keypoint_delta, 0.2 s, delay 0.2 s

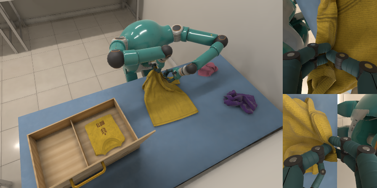R 142 838 811, -15 94 31, -41 -35 84, 0, tips 0 -5 142, 12 6 144, -12 7 145. L 240 950 831, -59 75 29, 13 45 -88, 0, tips 0 2 137, 12 -6 142, -12 -9 142. Base. Camera 1030, 4 82 57, 100 -5 0

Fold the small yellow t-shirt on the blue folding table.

R500500500t500521487i500484492m500480490 L499502498t500496500i500506499m500507499 B500500500
